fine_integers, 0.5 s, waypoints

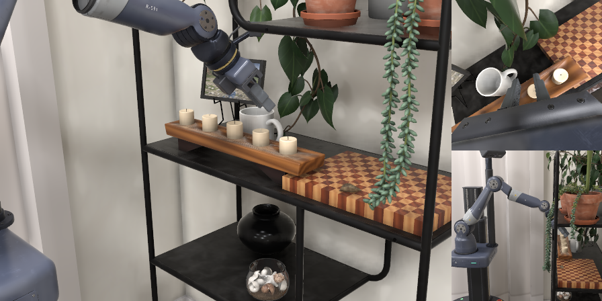R 124 676 143, 19 64 -75, 96 -29 0, 28. Camera 945 -189 438, -70 64 -32, 68 73 -3
12394,67633,14309,-20882,-15424,-7908,2802

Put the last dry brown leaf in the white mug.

31495,62946,8548,-23886,-13259,-7674,2802
